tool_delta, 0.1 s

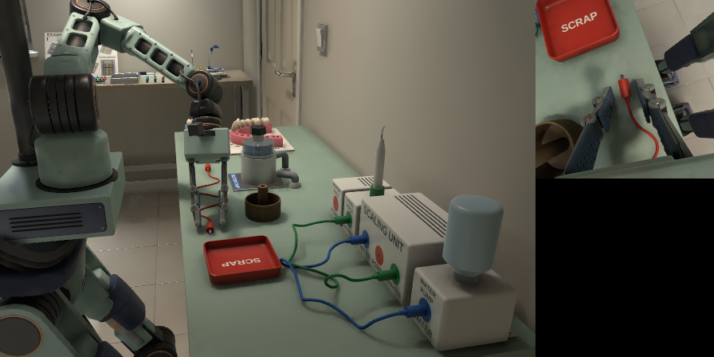R -122 422 895, 6 85 -52, -99 -1 -13, 36. Base. Camera 450, 0 35 94, 100 0 0

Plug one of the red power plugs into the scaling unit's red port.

R497500507500500500500 B500500500
